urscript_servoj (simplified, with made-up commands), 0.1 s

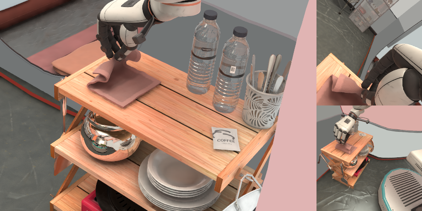R joints -38 61 64 -103 -78 70, 495 565 588, 1 27 -96, -72 67 18, 0, tips 22 59 174, 30 81 178, 6 79 176, -18 77 173, -39 79 155. Torso joints 295. Camera 361 -549 1273, 18 78 -60, 98 -15 10
servoj([-0.6583, 1.0588, 1.1231, -1.7907, -1.3528, 1.2271])
rq_move(255)
set_thumb([0.022, 0.059, 0.174])
set_index([0.030, 0.081, 0.178])
set_middle([0.006, 0.079, 0.176])
set_ring([-0.018, 0.077, 0.173])
set_little([-0.039, 0.079, 0.155])
set_torso([0.295])

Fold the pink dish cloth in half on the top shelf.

servoj([-0.6264, 1.0877, 1.1278, -1.7642, -1.3508, 1.1460])
set_thumb([0.023, 0.065, 0.172])
set_index([0.029, 0.075, 0.175])
set_middle([0.006, 0.077, 0.176])
